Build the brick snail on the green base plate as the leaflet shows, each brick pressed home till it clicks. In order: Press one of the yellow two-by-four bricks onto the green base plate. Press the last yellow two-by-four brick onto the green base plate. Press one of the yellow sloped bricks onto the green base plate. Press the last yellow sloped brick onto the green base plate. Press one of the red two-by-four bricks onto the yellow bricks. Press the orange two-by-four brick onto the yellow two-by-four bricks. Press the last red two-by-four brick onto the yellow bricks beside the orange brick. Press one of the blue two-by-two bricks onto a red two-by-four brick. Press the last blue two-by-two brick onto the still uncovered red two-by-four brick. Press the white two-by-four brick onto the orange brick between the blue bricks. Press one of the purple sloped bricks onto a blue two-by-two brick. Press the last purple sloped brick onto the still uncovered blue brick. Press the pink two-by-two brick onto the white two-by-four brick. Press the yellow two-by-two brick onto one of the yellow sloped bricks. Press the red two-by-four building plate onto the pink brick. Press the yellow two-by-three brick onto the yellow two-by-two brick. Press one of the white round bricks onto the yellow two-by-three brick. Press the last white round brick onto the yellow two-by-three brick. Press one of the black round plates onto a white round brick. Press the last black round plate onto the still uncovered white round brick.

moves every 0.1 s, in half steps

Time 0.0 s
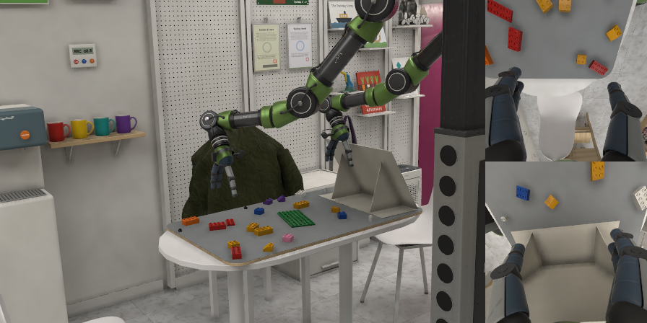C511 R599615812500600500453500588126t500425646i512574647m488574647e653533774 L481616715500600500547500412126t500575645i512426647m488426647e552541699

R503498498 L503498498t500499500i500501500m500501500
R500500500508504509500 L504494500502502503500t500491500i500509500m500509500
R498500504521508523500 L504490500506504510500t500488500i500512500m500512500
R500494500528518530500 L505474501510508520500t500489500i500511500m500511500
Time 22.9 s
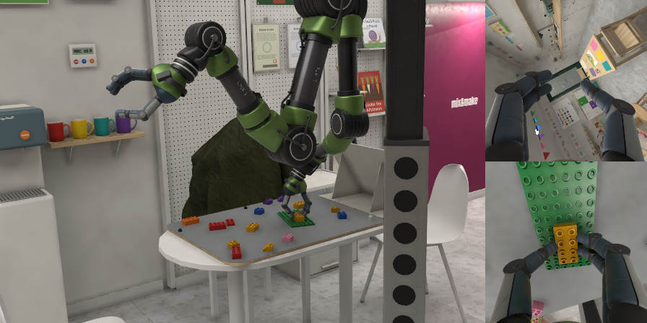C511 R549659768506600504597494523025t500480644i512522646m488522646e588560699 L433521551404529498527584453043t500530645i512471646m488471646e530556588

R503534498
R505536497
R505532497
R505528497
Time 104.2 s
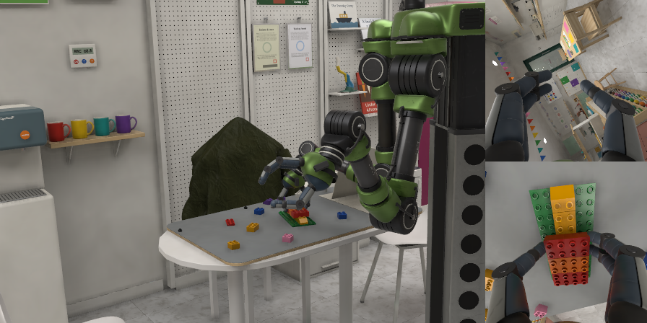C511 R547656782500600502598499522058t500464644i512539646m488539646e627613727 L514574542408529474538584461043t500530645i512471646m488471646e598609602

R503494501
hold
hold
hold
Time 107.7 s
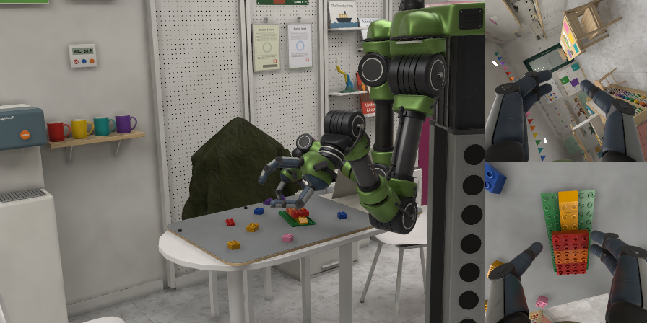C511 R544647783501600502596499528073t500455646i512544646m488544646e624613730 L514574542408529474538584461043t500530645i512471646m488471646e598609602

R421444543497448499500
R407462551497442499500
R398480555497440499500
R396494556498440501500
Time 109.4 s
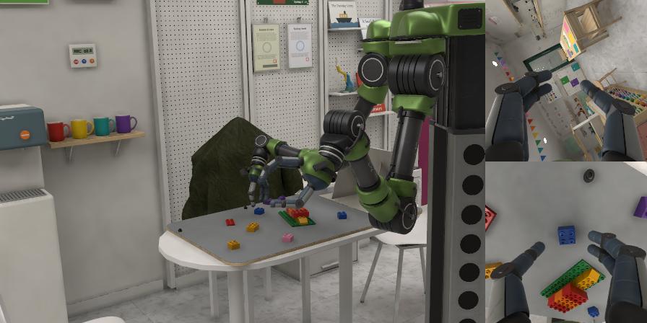C511 R512653800500600500551500586061t500460646i512538646m488538646e587602761 L514574543408529474538584461043t500530645i512471646m488471646e598609602

R503526501t500502500i500499500m500499500
R502524499t500506499i500495500m500495500
R502524499t500502500i500499500m500499500
R502524499t500508498i500494499m500494499
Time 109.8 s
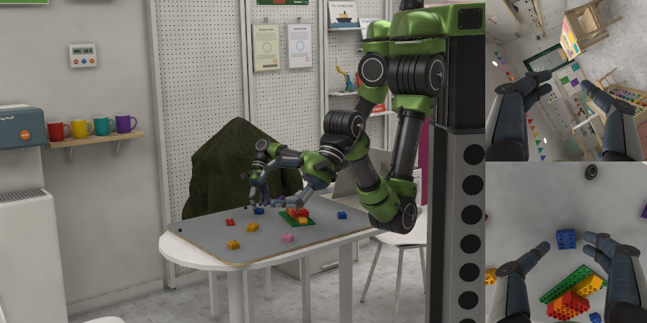C511 R512657801500600500552500586048t500468645i512533647m488533647e588602761 L514574543408529474538584461043t500530645i512471646m488471646e598609602

R502522499t500502500i500497500m500497500
Rt500504500i500496500m500496500
R503506501t500499501i500499501m500499501
hold
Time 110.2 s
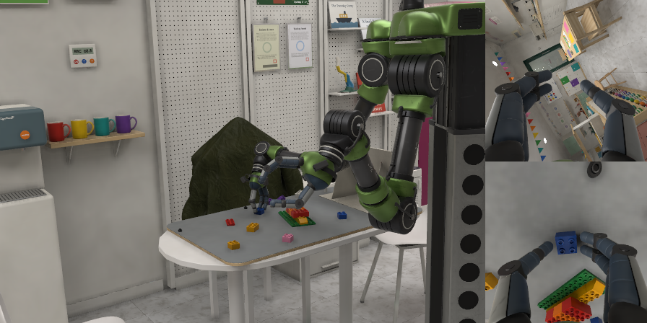C511 R512660801500600500552500586040t500471645i512529646m488529646e588602761 L514574543408529474538584461043t500530645i512471646m488471646e598609602

Rt500498500
R500500500
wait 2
R502498499t500508500i500491499m500491499
Rt500512500i500488499m500488499
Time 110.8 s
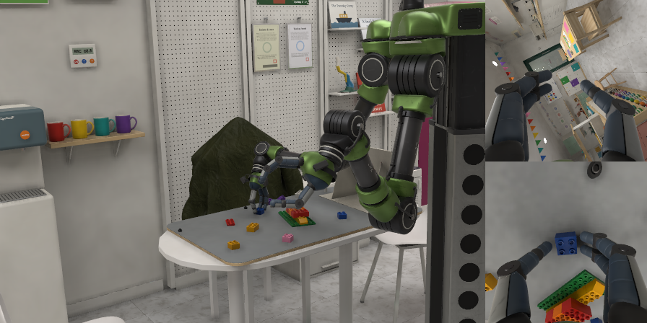C511 R512660801500600500552500586040t500471645i512528647m488528647e588602761 L514574543408529474538584461043t500530645i512471646m488471646e598609602

Rt500503500i500498499m500499499
Rt500505499i500496499m500496499
Rt500510496i500492498m500492498
Rt500517493i500486496m500485496
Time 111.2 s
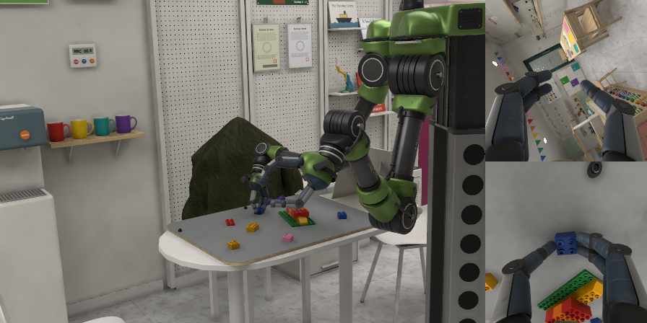C511 R512660801500600500552500586028t500477645i512522646m488522646e588602761 L514574543408529474538584461043t500530645i512471646m488471646e598609602

R506486499500502500500i500486496
R515460493500506500500t500516495i500486496m500486496
R536440483500520500500t500515495
R564430466502540499500
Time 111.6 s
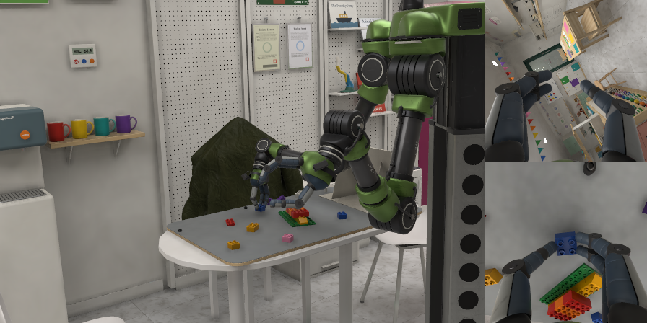C511 R514655800500600500555500584026t500478644i512521646m488522646e590604759 L514574543408529474538584461043t500530645i512471646m488471646e598609602

R589434453502558499500
R606444443501568497500
R613456439501572497500
R618468436501574497500
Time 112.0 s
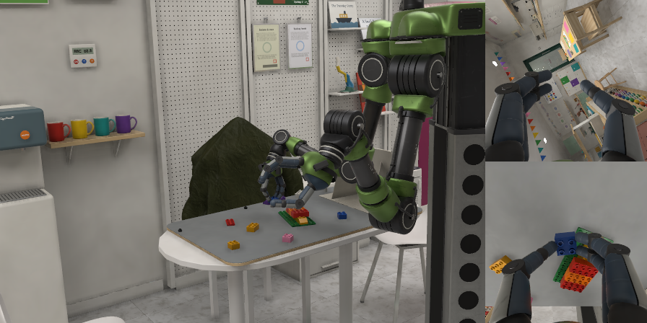C511 R529646792501600501580498560026t500478644i512521646m488521646e606611747 L514574543408529474538584461043t500530645i512471646m488471646e598609602

R611480440501570497500
R597496448501564497500
R572504464501548497500
R541506480
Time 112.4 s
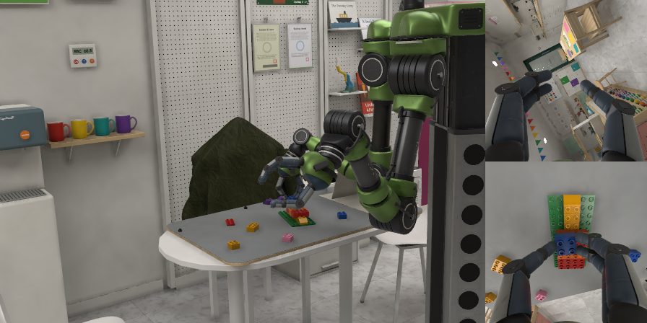C511 R545644783503600501596497527026t500478644i512521646m488521646e622613732 L514574542408529474538584461043t500530645i512471646m488471646e598609602

R518504491499514498500
hold
hold
hold
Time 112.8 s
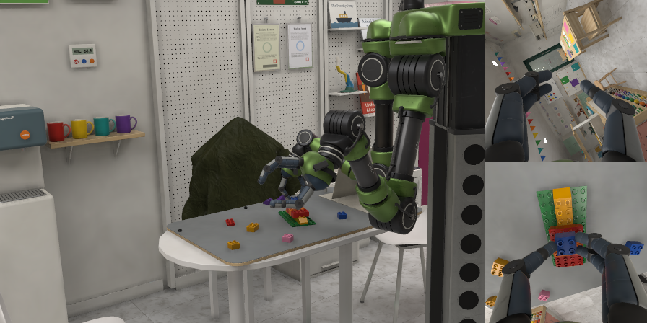C511 R547645782504600500598496521026t500478644i512521646m488521646e624613730 L514574543408529474538584461043t500530645i512471646m488471646e598609602

R503504501500498500500
R504510502
R504514502502498499500
R502516503
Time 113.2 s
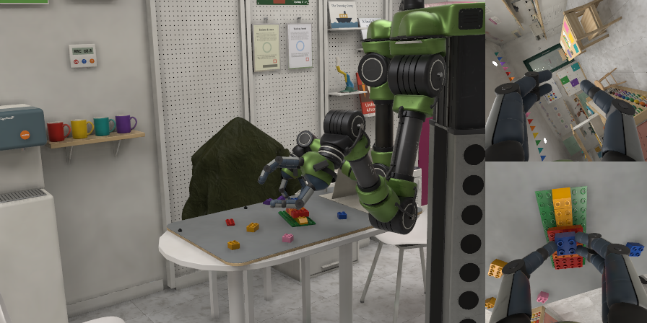C511 R547646782504600501597496522026t500478644i512521646m488521646e624613730 L514574542408529474538584461043t500530645i512471646m488471646e598609602

R501514502
R503514501
R503516501
R503518501
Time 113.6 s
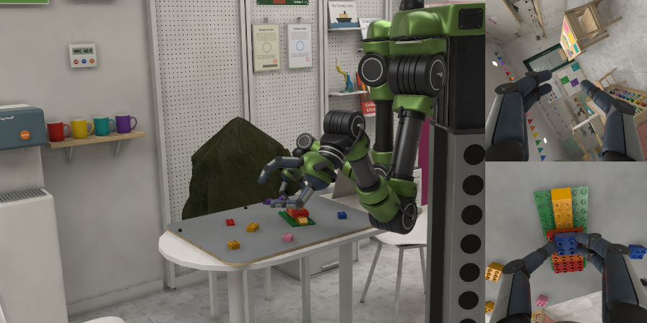C511 R547649782504600501597496522026t500478644i512521646m488521646e625613730 L514574542408529474538584461043t500530645i512471646m488471646e598609602

R503522501
R504526500
R504524500t500514495i500485495m500485495
R504518500
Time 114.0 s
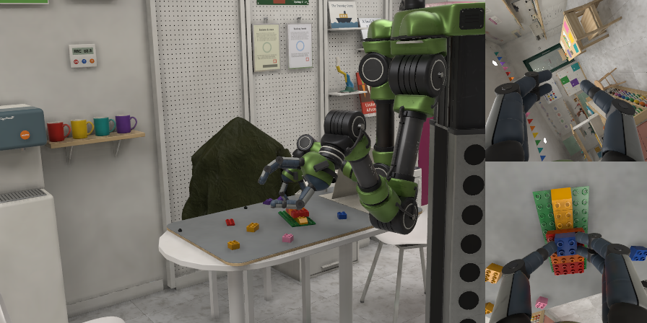C511 R548650782504600502597496522026t500478644i512521646m488521646e625613729 L515574542408529474538584461043t500530645i512471646m488471646e598609602

R503510501t500515495i500486496m500487496
R501500502
R500498500
hold
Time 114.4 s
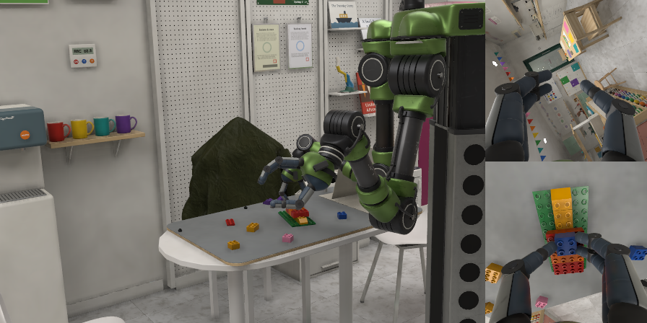C511 R547649782504600501597496522026t500478644i512521646m488521646e625613730 L514574542408529474538584461043t500530645i512471646m488471646e598609602

hold
R503500501
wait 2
Rt500508498i500493498m500493498
R501498502t500501500i500500501m500500501
Rt500499500i500502500m500502500
Rt500497500i500503500m500503500
Rt500497499i500504499m500504499
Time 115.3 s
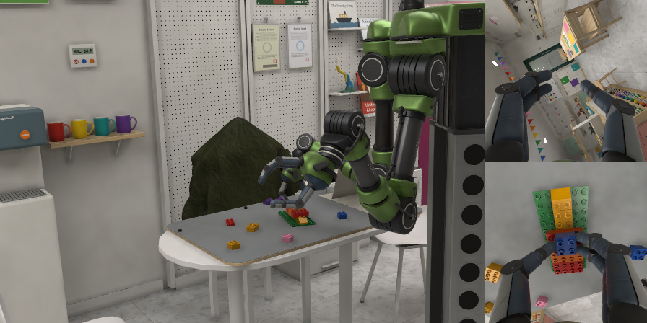C511 R547649782504600501597496522030t500476644i512523647m488523646e625613730 L514574542408529474538584461043t500530645i512471646m488471646e598609602

Rt500497500
Ri500504500m500503500
Rt500498501m500502500
R507486500t500497501i500503500m500503500
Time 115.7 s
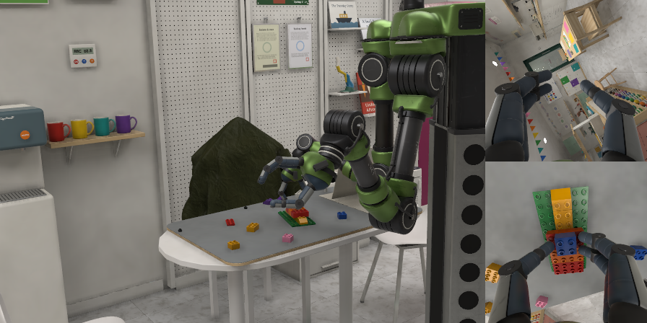C511 R547649782504600501597496522037t500473644i512527646m488527646e625613730 L514574542408529474538584461043t500530645i512471646m488471646e598609602

R517462501t500497501i500502500
R542450503498504501500m500502501
R578452505498508501500
R608470505498510501500t500499500
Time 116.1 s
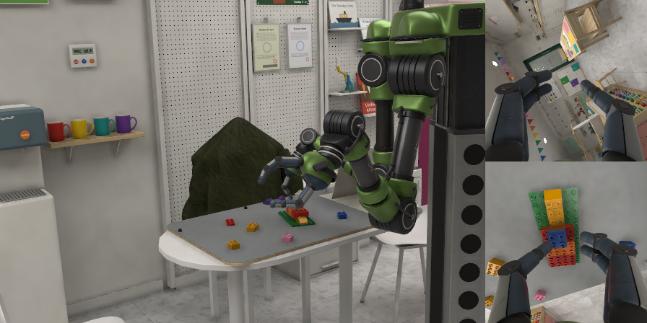C511 R553643782504600501598496521042t500470645i512529646m488529647e626613728 L514574543408529474538584461043t500530645i512471646m488471646e598609602

R624490504498510501500
R629510501499512503500
R630524498499512503500
R627532489499512503500
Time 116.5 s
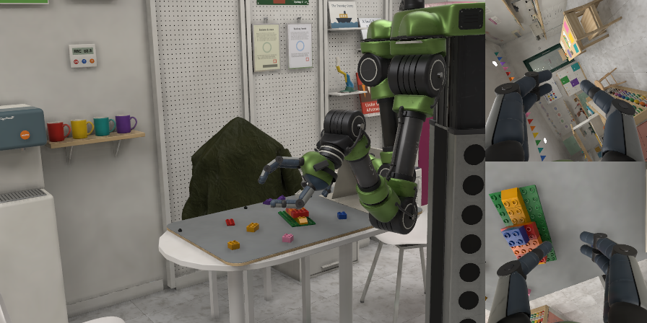C511 R573643783502600500599498514042t500470645i512529646m488529647e632611714 L514574542408529474538584461043t500530645i512471646m488471646e598609602

R622534473500512500500
R603534458500512500500
R577536449500510500500
R546530456500508500500
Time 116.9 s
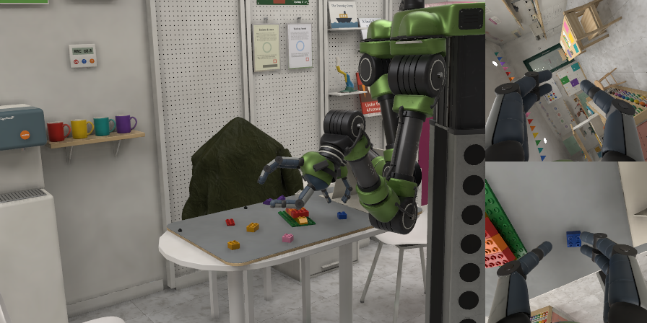C511 R591648777500600500600500508042t500470645i512529646m488529647e631606697 L514574542408529474538584461043t500530645i512471646m488471646e598609602

R523520472
hold
hold
R503502501
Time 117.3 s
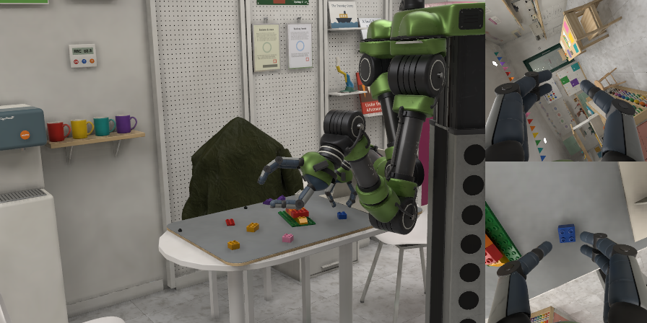C511 R593651774500600500600500506042t500470645i512529646m488529647e631603692 L514574542408529474538584461043t500530645i512471646m488471646e598609602

hold
hold
hold
R503528501
R504552502
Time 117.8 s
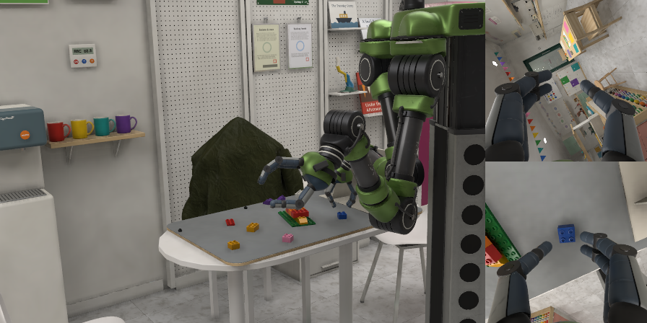C511 R593652774501600500600499506042t500470645i512529646m488529647e631603692 L514574542408529474538584461043t500530645i512471646m488471646e598609602

R504558502
R504544502
R503526501501500502500
hold
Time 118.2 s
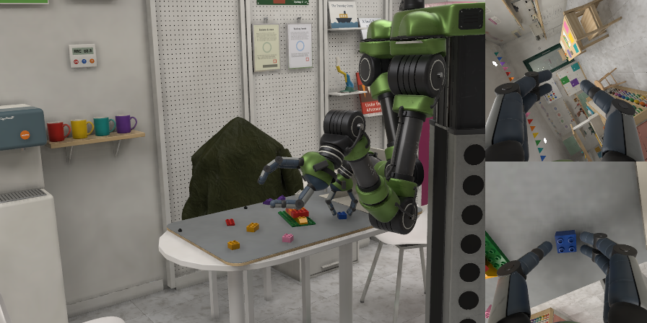C511 R594660774500600500600500506042t500470645i512529646m488529647e631603692 L514574542408529474538584461043t500530645i512471646m488471646e598609602

hold
R501500502
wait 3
Rt500504500i500497500m500495499
Rt500512500i500489500m500488499
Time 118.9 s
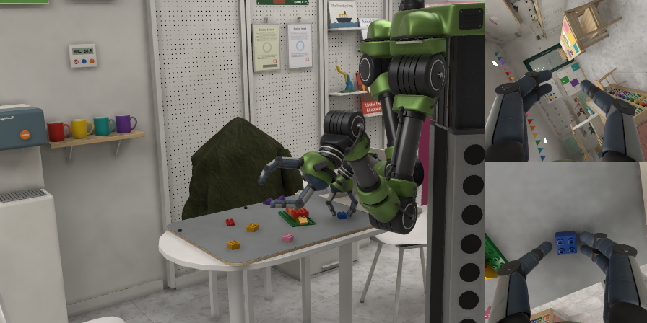C511 R594660774500600500600500506041t500470645i512529646m488529647e631603691 L514574542408529474538584461043t500530645i512471646m488471646e598609602

Rt500509500i500492500m500492500
Rt500504499i500497499m500496499
Rt500509497i500493498m500492498
Rt500516493i500488496m500487495
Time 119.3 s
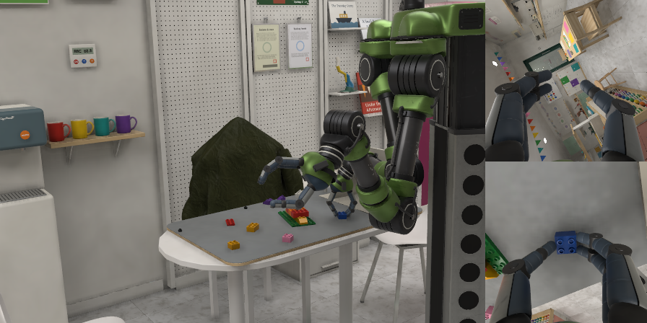C511 R594660774500600500600500506028t500477645i512523646m488522646e631603691 L514574542408529474538584461043t500530645i512471646m488471646e598609602

R501496502t500517494i500487497m500486496
R496474505i500487496m500486496
R488448512500498500500i500486496
R466430532499494498500
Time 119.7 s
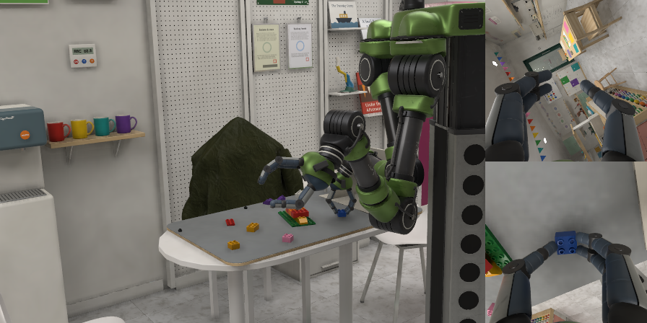C511 R593657774500600500600500506026t500479644i512522646m488522646e631603692 L514574542408529474538584461043t500530645i512471646m488471646e598609602

R442428547499492498500
R413438546499490498500
R393452528499488498500
R380466495499488498500
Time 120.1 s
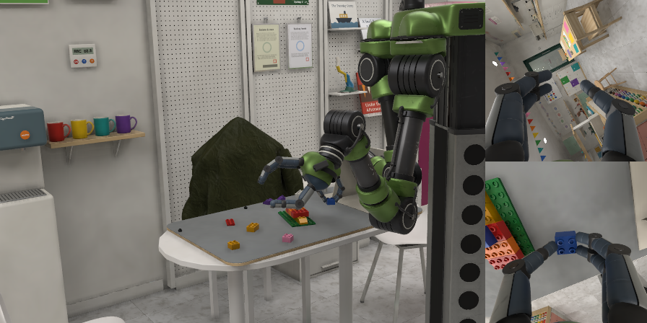C511 R581646781502600500599498511026t500479644i512522646m488522646e633609707 L514574542408529474538584461043t500530645i512471646m488471646e598609602

R379474466502488499500
R382482440502488499500
R389488429500488500500
R405502431500490500500
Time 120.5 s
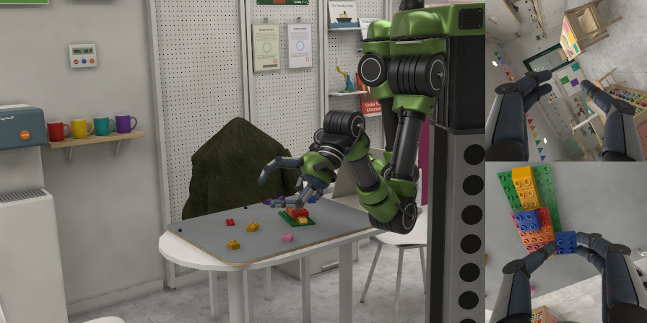C511 R561643774504600501598496518026t500479644i512522646m488522646e635611719 L514574542408529474538584461043t500530645i512471646m488471646e598609602

R424514443498490501500
R452516463
R477510481
hold
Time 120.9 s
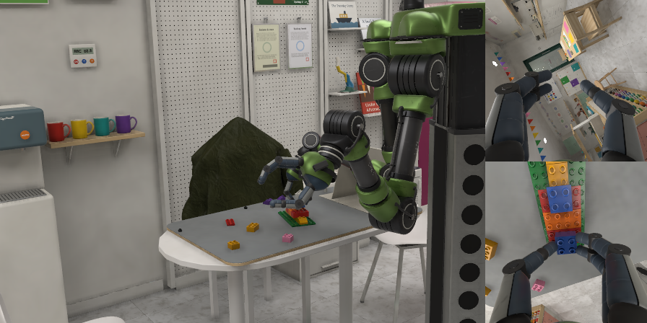C511 R551645766504600501597496522026t500479644i512522646m488522646e635612724 L514574542408529474538584461043t500530645i512471646m488471646e598609602

hold
hold
hold
R503510501500498500500
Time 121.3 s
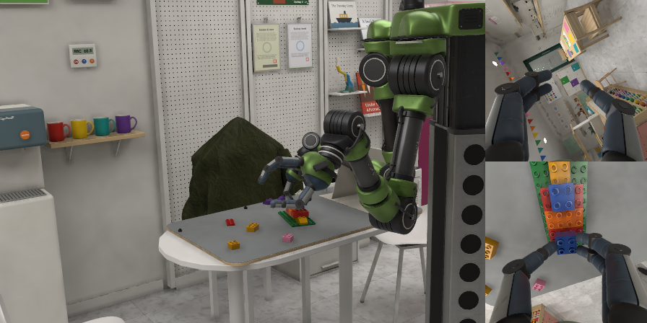C511 R551645766503600500597497523026t500479644i512522646m488522646e635612724 L514574542408529474538584461043t500530645i512471646m488471646e598609602

R503518501500496500500t500515495m500485495
R503520501
R503518501
R503518501
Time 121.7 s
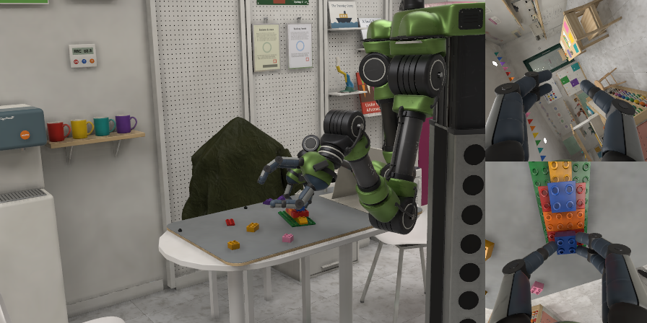C511 R551648766504600500597496524026t500478644i512522646m488521646e635612723 L514574542408529474538584461043t500530645i512471646m488471646e598609602

R503518501
R503520501
R504526500
R503524501499500498500
